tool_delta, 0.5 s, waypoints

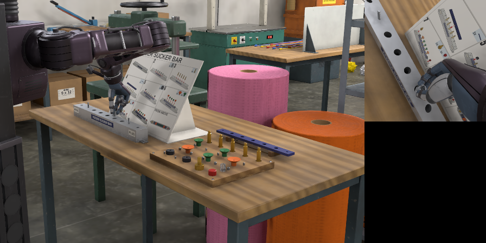R -244 479 1848, -14 96 -25, 48 29 83, 8, tips 13 27 105, 20 47 105, 5 48 106, -8 35 50, -18 34 45. Base. Camera 550, 0 27 96, 100 0 0

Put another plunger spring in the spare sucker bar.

R500506506500500500492t500507498i499497499m500496498r500500500l500501499 B500500500
